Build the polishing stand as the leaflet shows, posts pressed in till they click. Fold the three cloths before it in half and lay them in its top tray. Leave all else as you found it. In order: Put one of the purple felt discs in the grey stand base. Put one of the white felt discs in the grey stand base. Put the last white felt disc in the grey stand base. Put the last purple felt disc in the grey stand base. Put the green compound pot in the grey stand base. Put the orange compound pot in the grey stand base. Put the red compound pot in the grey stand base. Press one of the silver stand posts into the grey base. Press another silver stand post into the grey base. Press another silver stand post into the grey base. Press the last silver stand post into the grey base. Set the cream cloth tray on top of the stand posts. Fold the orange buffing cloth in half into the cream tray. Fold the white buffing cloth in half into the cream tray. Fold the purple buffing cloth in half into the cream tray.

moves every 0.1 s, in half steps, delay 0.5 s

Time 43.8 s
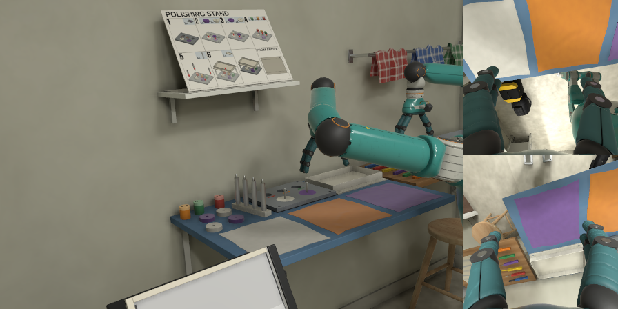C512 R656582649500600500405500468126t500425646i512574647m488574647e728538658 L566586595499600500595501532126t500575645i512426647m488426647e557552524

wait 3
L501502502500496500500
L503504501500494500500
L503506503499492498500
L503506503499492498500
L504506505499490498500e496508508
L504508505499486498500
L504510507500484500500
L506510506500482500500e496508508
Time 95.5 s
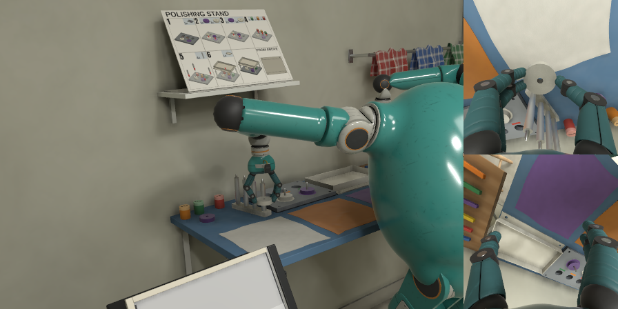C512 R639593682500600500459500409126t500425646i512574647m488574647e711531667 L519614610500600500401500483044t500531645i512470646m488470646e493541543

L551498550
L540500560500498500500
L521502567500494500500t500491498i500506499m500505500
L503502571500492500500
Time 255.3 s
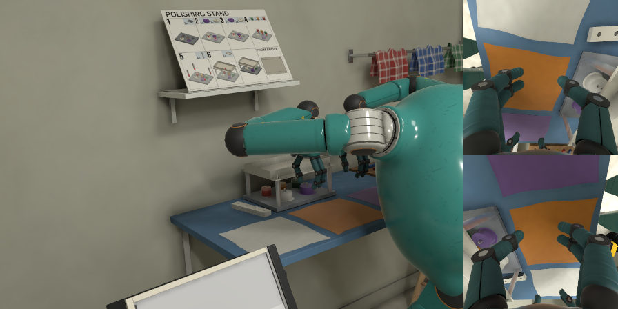C512 R598606638498600504544504410055t500464645i512535647m488535646e664539672 L553605611498600504440495580054t500536645i512465647m488465647e500556559

R502512493497498499500 L505512496
L502504499
R500500500500500500500
hold
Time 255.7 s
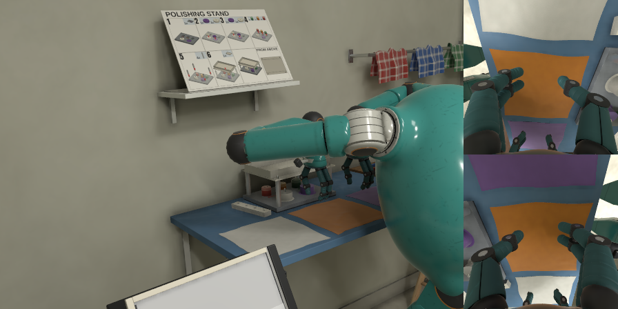C512 R600615632499600500551501414055t500463645i512535647m488535646e662545672 L558613607500600500447499585055t500536645i512465647m488465647e501561560

hold
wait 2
L502498499
hold
L500498500
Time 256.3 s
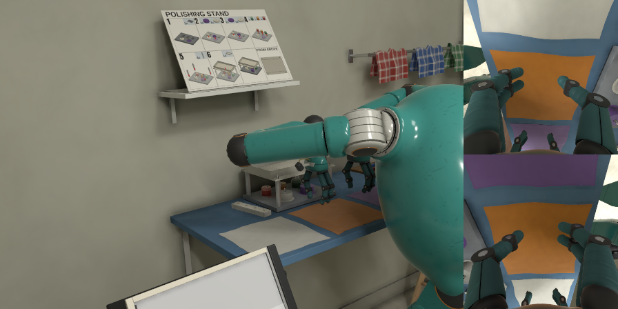C512 R600617631500600500553500415055t500463645i512535647m488535646e661547672 L559615606500600500448500585055t500536645i512465647m488465647e501563560

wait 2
R501506502 L500504500
R501512502t500501500i500499500 L501512502t500499500i500501500m500501500
R501520504m500499500 L499520504498500501500
R502526506t500501500i500499500m500500501e503508501 L499526504
R503532509t500504500i500497500m500497500 L500534506t500496499i500503499m500503499
R503536509t500502500i500498500m500498500 L500538506t500499500i500501500m500501500
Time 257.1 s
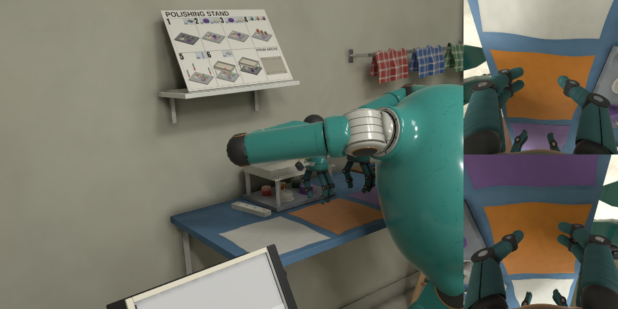C512 R600617631500600500553500415055t500463645i512535647m488535646e661547672 L559615606500600500448500585055t500536645i512465647m488465647e501563560

R503538508t500504499i500496499m500496499 L500538506t500496500i500504500m500503500
R502538506t500499500i500499500m500499500 L499538504t500500501i500501500m500500501
R501532504501500502500t500499500i500501500 L499532503i500500499
R501526502m500501500 L500526500i500499500
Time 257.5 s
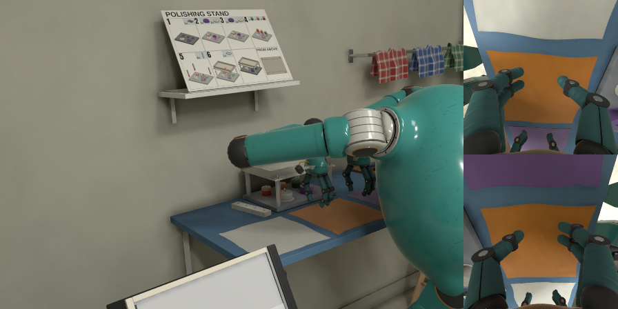C512 R601621632500600500553500415054t500464645i512535647m488535647e661549672 L559619607500600499447501585053t500536645i512465647m488465647e501565560

R500516500i500501500 L500516500t500501500
R500510500 L500510500e501498502
R500506500
hold
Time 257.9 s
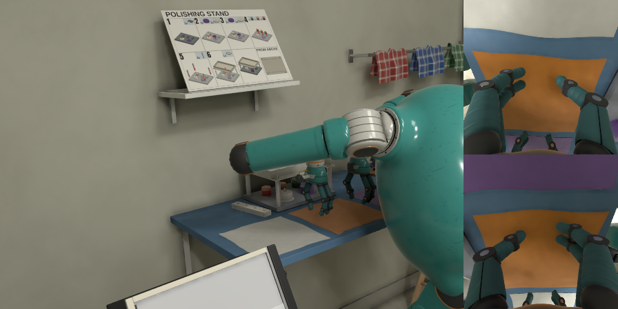C512 R601629634500600500553500415048t500467645i512532646m488532646e662553672 L559627608500600499448501585048t500533645i512468647m488467647e502570560

L500500500
hold
hold
R500502500 L500502500
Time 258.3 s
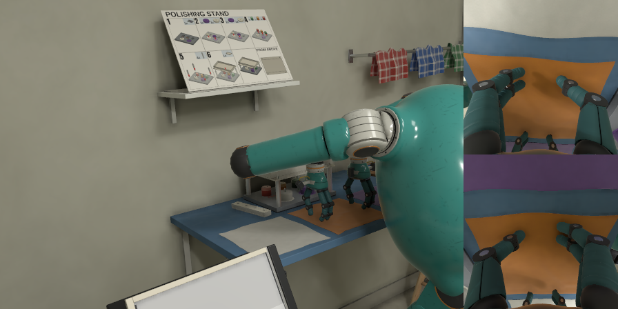C512 R601633634500600500553500415050t500466645i512533646m488533646e662556672 L558631608500600499448501585050t500534646i512467647m488467647e503572560

R500504500 L500504500
R500506500 L500506500
R500506500 L500506500
R500508500 L500506500
Ri500500501 L500506500
R500506500 L500506500
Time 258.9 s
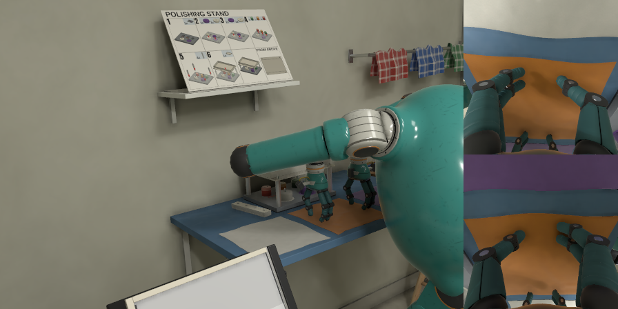C512 R601633634500600500553500415050t500466645i512533646m488533646e662556672 L558632608500600500448500585050t500534646i512467647m488467647e503571560

R500504500t500502500i500498501m500498501 L500506500t500499500i500501500m500501500
Rt500507499i500496500m500495500 L500506500t500494499i500505499m500505499
Rt500515497i500490499m500489499 Lt500489498i500509499m500509498
Rt500518495i500486497m500486497 Lt500485497i500511498m500512498
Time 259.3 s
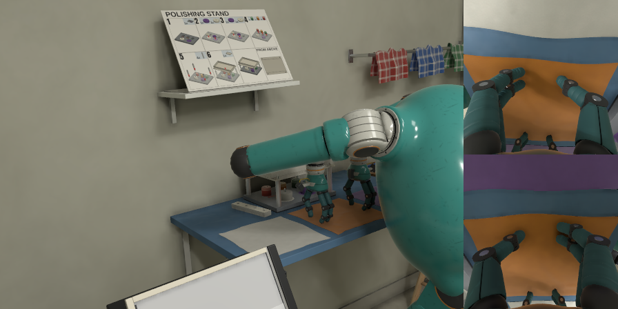C512 R602634634500600500553500415050t500466645i512533646m488533646e662556672 L558633608500600500448500585050t500534646i512467647m488467647e503572560

Rt500513497i500487498 Lt500484496i500511498m500512498
Rt500506500m500492499 Lt500488497i500511498m500509498
R499502503t500500502i500495501 Lt500496499i500508499m500505499
R499504503t500497502i500497501m500500501 L499504503t500500501i500504500m500502500
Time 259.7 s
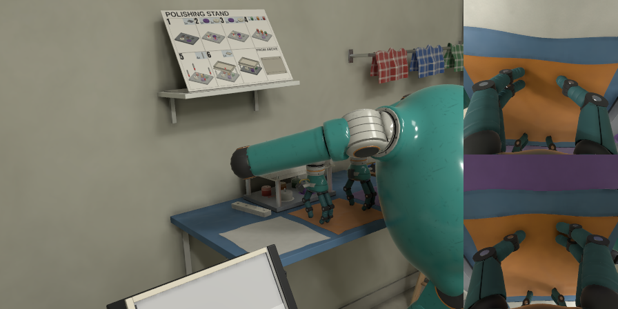C512 R602634633500600500553500415047t500468645i512532646m488532646e662556672 L558633608500600500448500585050t500534646i512467647m488467647e503572560

Rt500497502m500501501 Lt500503503i500502501m500499502
Ri500498501 L498504501t500503502i500501501
Rt500498501i500499501m500501501 L498506501t500503502
Rt500498501 Li500501501
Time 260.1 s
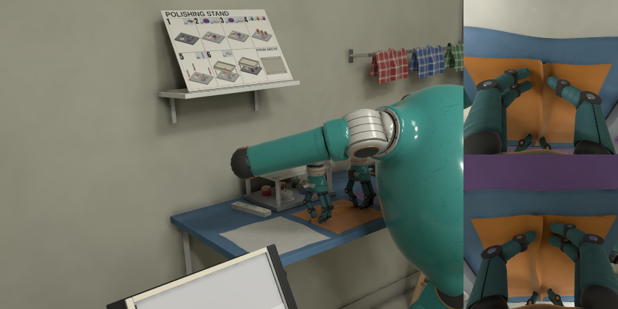C512 R602634633500600500553500415019t500484642i512522644m488519644e662557672 L559634608500600499448501585022t500518642i512477645m488480645e503573560

Rm500501501 L499506503
Rt500496501i500501501m500503501 Lt500505502i500499501m500497501
Rt500493501i500503501m500506501 L499506503t500508502i500496501m500494501
Rt500491501i500505501m500508501 L498504501t500510502i500494501m500492501
Rt500492501i500506501m500508501 Lt500511502i500494501m500491501
Rt500492501m500508501 Lt500510502i500493501m500492501
R500504500t500493501i500506501m500508501 Lt500510502i500493501m500493501
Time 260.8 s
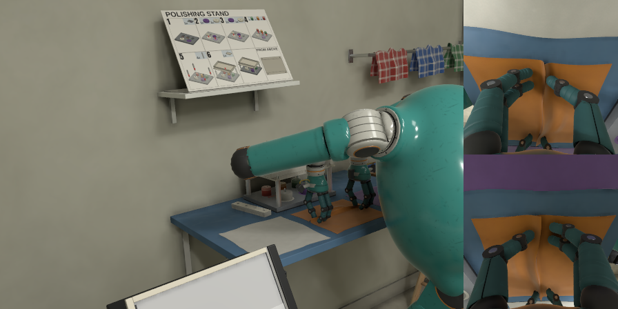C512 R602634633500600500553500415022t500481644i512521645m488519646e662557672 L559634608500600499448501585020t500518644i512479646m488482646e503573560

Rt500494501i500506502 Lt500510502m500494501
Rt500498500i500503501m500503501 Lt500508502i500496501m500497501
Rt500505499i500498500m500497500 Lt500504501
R502506499t500513497i500492499m500491499 Lt500496500i500503500m500503500
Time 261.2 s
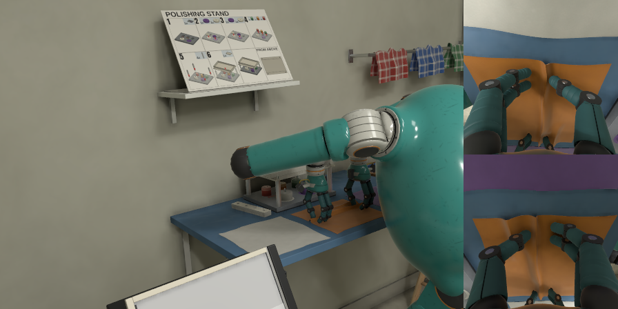C512 R601634634500600500553500415031t500475645i512524645m488523646e662557672 L558633608500600500448500585029t500523644i512477646m488476646e503572560

Rt500519494i500487497m500486497 Lt500491498i500507499m500507499
Rt500519493i500486496m500484496 L500504500t500486496i500511497m500512497
Rt500512496i500488497 Lt500480492i500516495m500516495
Rt500502501i500494500m500496500 L499504503t500487496i500514497m500512497
R499502498t500496504i500500502m500501502 L500504500t500496500i500506500m500505500
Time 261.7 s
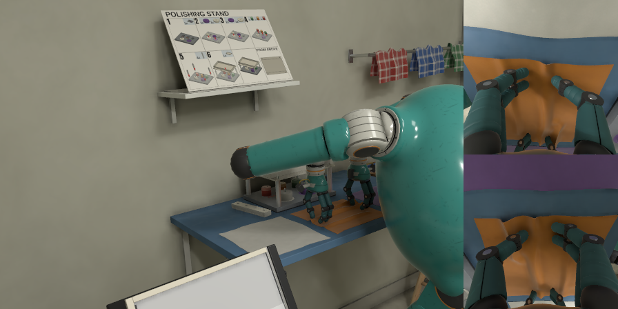C512 R601634634500600500553500415036t500472645i512524646m488525646e662556672 L558633608500600500448500585035t500526645i512473646m488473646e503572559

R499504498t500494504i500502502 Lt500516506i500490504m500489504
R500500500t500495503i500503502m500503502 L500500500t500517506i500488504
Rt500498502i500502502m500502502 Lt500514504i500486504m500487503
Lt500510503i500489503m500490502
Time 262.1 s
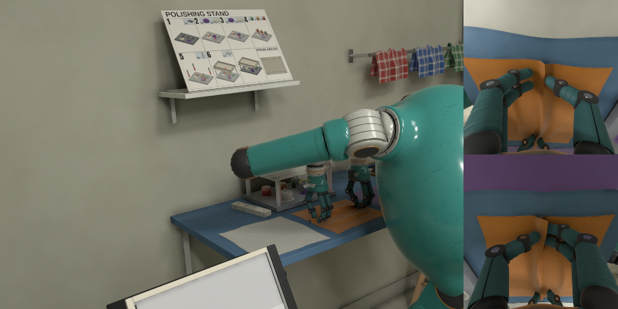C512 R602635634500600500553500415001t500493638i512512642m488510642e662557672 L558634608500600500448500585012t500513641i512483644m488484644e503573560

Lt500509502i500490502m500492502
Rt500501500i500501501m500500501 Lt500509502i500490502m500493502
Rm500501501 Lt500509502
Rt500499500 Li500492502
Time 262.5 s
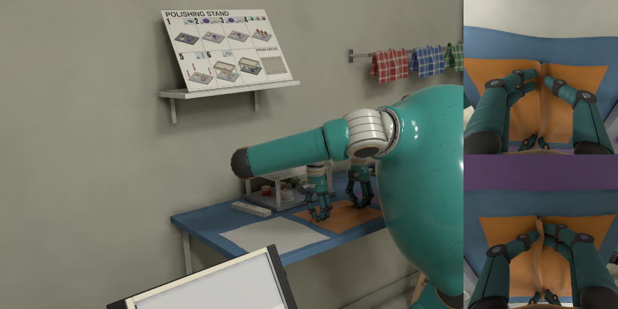C512 R602635634500600500553500415005t500488643i512510644m488510644e662557672 L558634608500600500448500585015t500516643i512484645m488484645e503573560

Rt500499501m500502501
Ri500502501 Lt500507502
R500502500t500498501i500503501m500503501 L499504498i500494502
R500500500t500496502i500505502m500505502 L499502498t500508502m500495501
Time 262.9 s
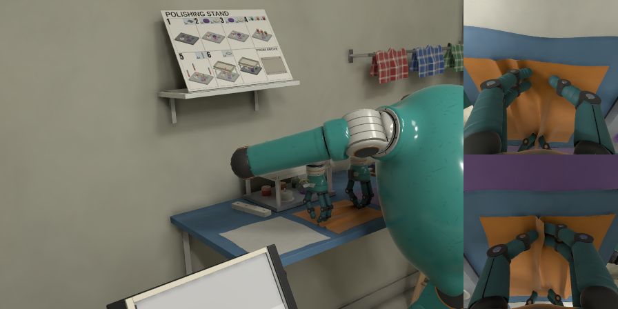C512 R601634634499600500553500415006t500488644i512510644m488510645e662557672 L558633609500600500448500585028t500522645i512478646m488477646e503572560

R500496500t500493502i500508502m500508502 L499498498
R500494500i500506502m500507502 L499492498t500507501i500494501m500496500
R499490498t500492500i500510501m500510501 L499488498i500495500m500500499
R499488498t500498500i500503500m500503500 L501484497t500500499i500499499m500500499
R501490497499500498500t500493500i500507500m500507500 L501486496t500497499i500502499
R501494497t500498500i500502500m500502500 L501490496t500499499i500501499m500498500
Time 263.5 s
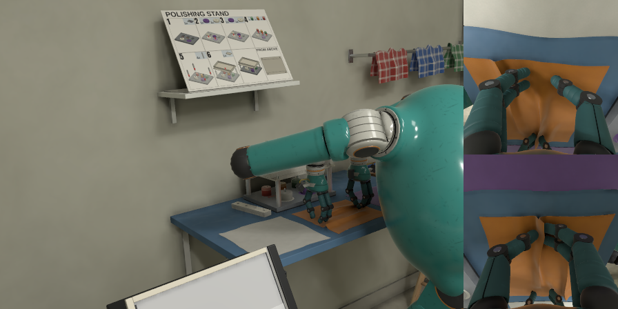C512 R602634634499600500553500415007t500487644i512511645m488511645e662557672 L558633608500600500448500585034t500526646i512475647m488474647e503572560

R501496497t500492500i500507500m500507500 L502494495
R501494497t500498500i500502500m500502500 L504494494t500502500i500499500m500498500
R503494497t500493500i500508500m500507500 L504494494i500498500m500498500
R503494497t500498500i500503500m500502500 L504494494t500502500i500498500m500498500
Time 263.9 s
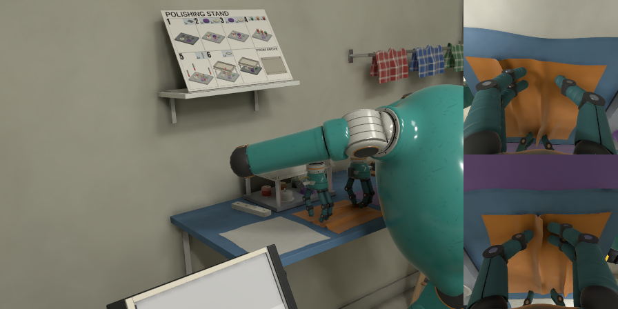C512 R601632633499600500553500415024t500479645i512520646m488520647e662555672 L559631608500600500448500585044t500532647i512469648m488472647e503571560

Rt500494500i500507500m500507500 L504496494t500502500i500497500m500497500
R500496500t500498500i500502500m500502500 L503498497
Rt500495500i500504500m500505500 L501498497
R501498497t500497500 Lt500501500
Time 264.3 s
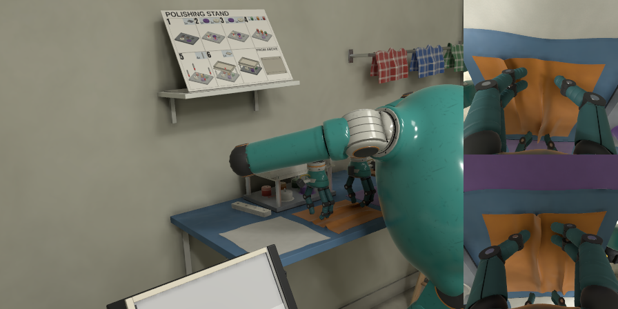C512 R602631633500600500553500415034t500473646i512525646m488525647e662555672 L559629607500600500448500585044t500531646i512471647m488471647e502570559

R501500497
hold
hold
hold
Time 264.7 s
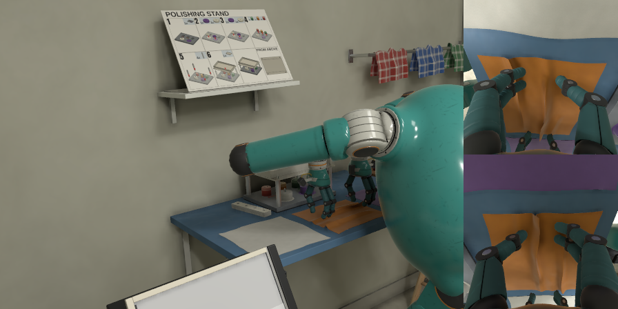C512 R602630633500600500553500415044t500469646i512530647m488530647e662554672 L560628606500600500448500585048t500533646i512468647m488468647e502570559

hold
Rt500501500m500499500 L502500499
hold
R500502500t500502500i500499500 L502502499
Rt500506499i500495499m500495499 L501504497
R500502500t500504500i500495500m500495500 L501504497t500499500
R500502500t500508498i500494499m500493499 L501504497
R500506500t500501500i500499500m500499500 L504506499
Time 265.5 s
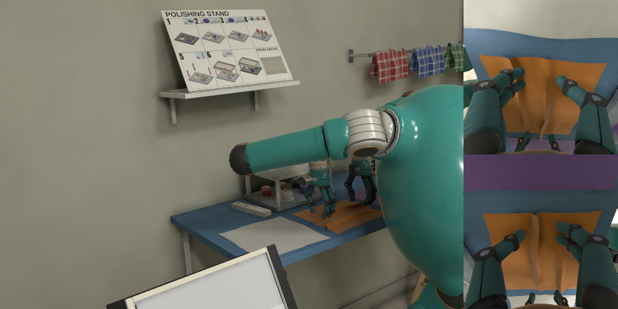C512 R602630632500600500553500415049t500466646i512532647m488533647e662554672 L560628605500600500448500585049t500534646i512467647m488467647e502570559

R500510500501502502500t500504500i500498500m500497500 L504510499
R500512500t500509498i500493499m500493498 L502512499
R502512499500500500500t500500501i500500501m500499500 L500512500
R502510499t500497501i500501501m500502501 L500510500
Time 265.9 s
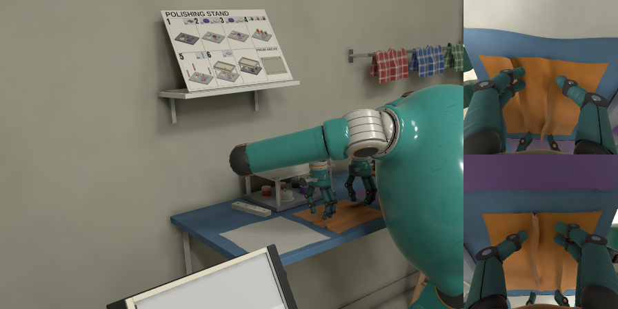C512 R602630632500600500553500415041t500471645i512529646m488528647e662554672 L560628605500600500448500585049t500534646i512467647m488467647e502570559

R500508500m500504501 L500508500
Ri500501500 L502506499
R500502500
Rt500499500 L500500500
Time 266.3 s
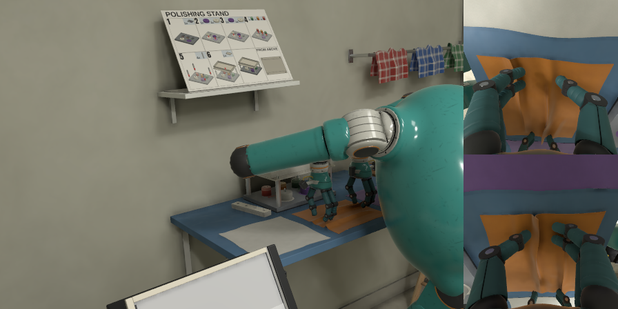C512 R602632632499600500552500415029t500478644i512524646m488523646e662555672 L561630605500600500448500585049t500533646i512467647m488467647e503571559

hold
hold
R500502500
R500504500 L500504500
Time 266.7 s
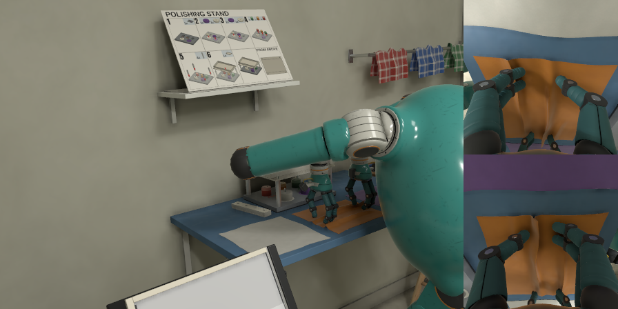C512 R602633632500600500552500415036t500473645i512526647m488526646e662556672 L561632605500600500448500585049t500533646i512467647m488467647e503573559

R500506500 L500506500
R500506500 L500506500
R500508500 L500506500
L500508500
L500508500
R500506500 L500508500i500501500
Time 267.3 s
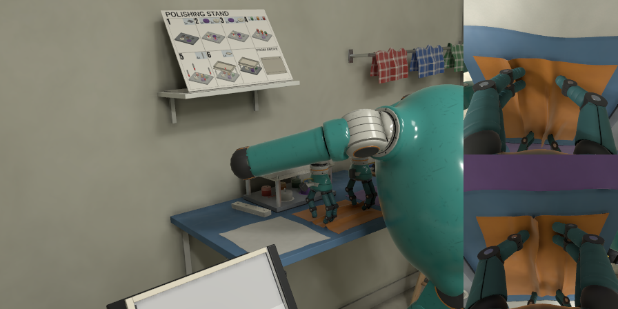C512 R602634632500600500552500415037t500473646i512526647m488527646e662557672 L561632605500600500448500585049t500533646i512467647m488467647e503573559

Lt500498500i500502500m500502500
Lt500492498i500506499m500506499
Ri500501501m500500501 L500506500t500485497i500511498m500511498
Lt500483495i500513497m500513497
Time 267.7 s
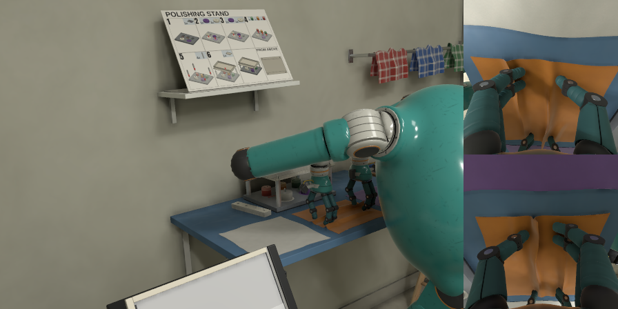C512 R602634632500600500552500415037t500472645i512526646m488527646e662557672 L561633605500600500448500585049t500533646i512467647m488467647e503573559

L498504501t500482495i500517497m500514497
Lt500490498
Ri500501501 L498502501t500498501i500507500m500504500
R500504500 L500504500t500503503m500500502
L500504500i500500502
R500506500 Lt500504502i500499502m500498502
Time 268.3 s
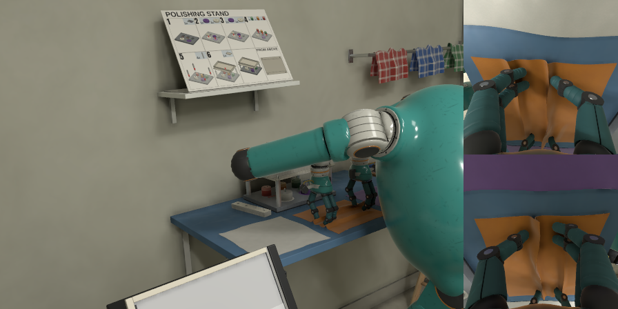C512 R602634632500600500552500415037t500472645i512526646m488526647e662557672 L561634604500600499448501585031t500521643i512471645m488476645e503574559

L499506503t500504502
Ri500502501
Lt500504502i500498501m500497501
L500506500t500507502i500496501m500495501
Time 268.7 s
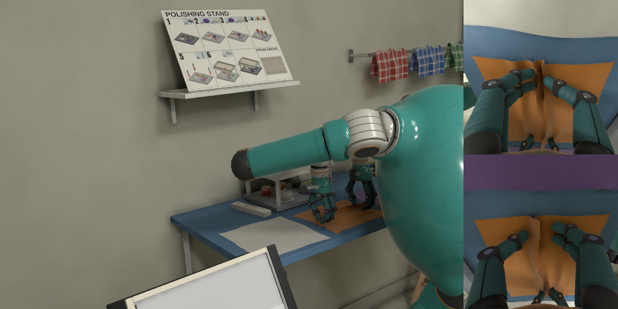C512 R602634632500600500552500415037t500472645i512526647m488526647e662557672 L561634605500600500448500585013t500514642i512484644m488485644e503574559

Lt500511503i500492502m500491502
Rm500501500 Lt500512503i500491502m500490502
Lt500513503i500490502m500490502
Ri500503501 L498506501t500514503i500490502m500490502
Lt500514502i500490502m500490501
L500506500500500500500t500514502i500491502m500491501
Rt500502500i500499500m500499500 Lt500510502i500494502m500495501
Rt500507498i500495499m500494499 L499506498t500501501i500498501m500500501
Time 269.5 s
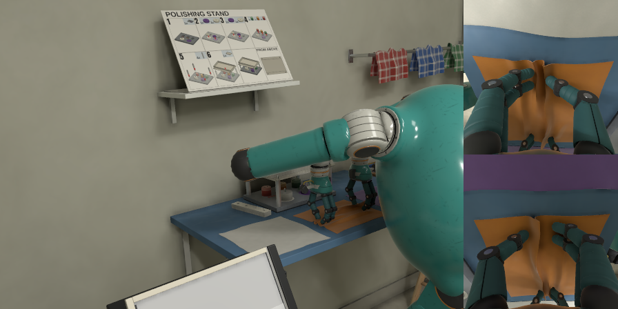C512 R602634632500600500552500415037t500472645i512526647m488526647e662557672 L561634605500600500448500585019t500517643i512481645m488481645e503574559

Rt500512497i500491498m500490498 Lt500489498i500506499m500508499
Rt500513496i500489497m500489497 Lt500480494i500513496m500515496
R497506503t500514495i500487496m500487496 Lt500472489i500519494m500522493
Rt500508498i500490498m500491498 Lt500480492i500517495
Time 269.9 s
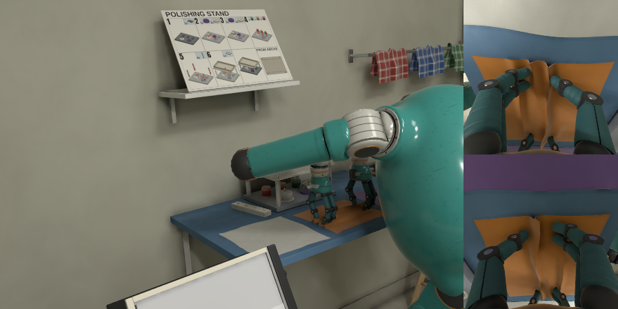C512 R602634632500600500552500415037t500472645i512526647m488526647e662557672 L561633605500600500448500585035t500527644i512476646m488473646e503574559

R499504503t500502501i500496500m500497500 Lt500492498i500509498m500509498
R502504499t500496503i500500502m500501502 L500502500t500502503i500502501m500501502
R502504499 L500504500t500504504i500499502m500499502
R502506499t500496502i500502502m500503502 L500508500t500506504i500498502m500498502
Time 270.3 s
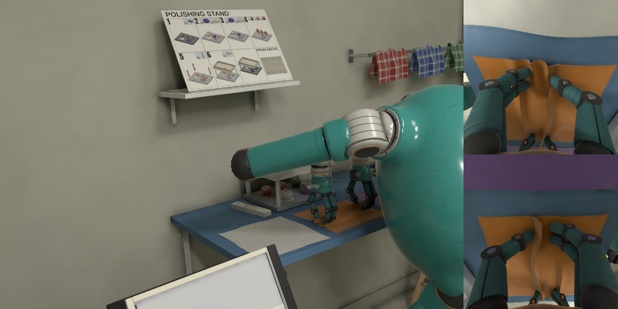C512 R603634632500600500552500415021t500482643i512521645m488520645e662557672 L561634605500600500448500585023t500519643i512479645m488477645e503574559

R500508500 Lt500506504i500497503
Rt500496502i500503502m500504502 Li500496503m500496503
Lt500506504
Rt500495502i500505502m500506502 Lt500509504i500493503m500494503
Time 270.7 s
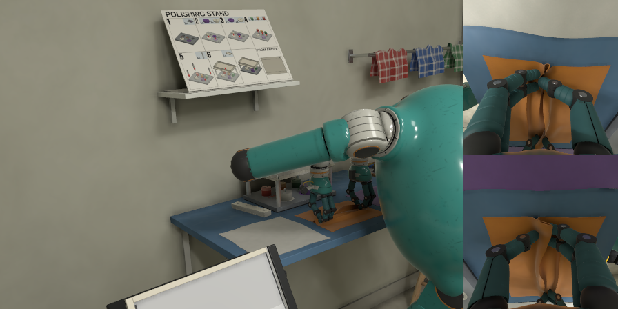C512 R602635632500600500552500415008t500488642i512513644m488512644e662557672 L561634605500600500448500585000t500505639i512491642m488491643e503574559

Rt500492502i500507502m500508502 L501508502t500513504i500490503m500491503
R501506502i500508503m500509503 L500506500t500514504i500489503m500489503
Rt500491503i500509503m500509503 L500506500t500515504i500488503m500488503
R502506499t500491503i500510503m500510503 Lt500514504i500488503m500488503
Rt500491503i500511503m500510503 Lt500514504i500488503m500489503
Rt500491503i500511503m500511503 L499506498t500513504i500488503m500489503
